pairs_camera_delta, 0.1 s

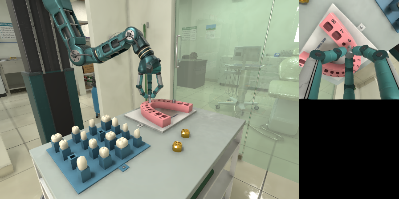R 1 -21 664, 1 95 32, -87 -15 47, 13, tips 0 -15 152, 14 8 151, -12 7 152. Base. Camera 321, -2 -95 -32

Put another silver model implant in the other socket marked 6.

position x=+16 y=+12 z=+16 rotation rx=+0.0 ry=-3.4 rz=-1.9 grip=-13 thumb thumb_x=+0 thumb_y=+11 thumb_z=-6 index index_x=-15 index_y=-9 index_z=-9 middle middle_x=+14 middle_y=-8 middle_z=-8 | base forward=+0 left=+0 turn_left=+0.0
